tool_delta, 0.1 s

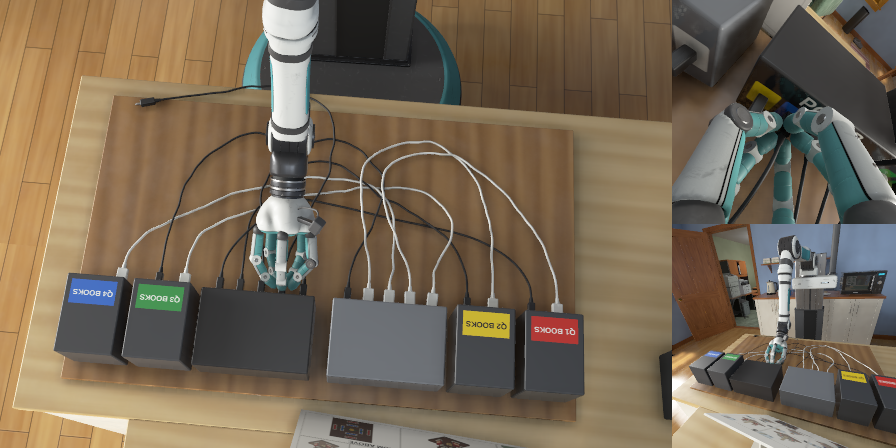R -88 1353 345, -6 50 -86, -94 27 23, 14, tips 0 -17 145, 13 -5 144, 8 12 145, -9 10 143, -15 -3 144. Base. Camera 1412, 0 95 31, 100 0 0

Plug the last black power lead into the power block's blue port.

R498500499500501500528t500488501i514496502m508510502r492514504l485493502 B500500500
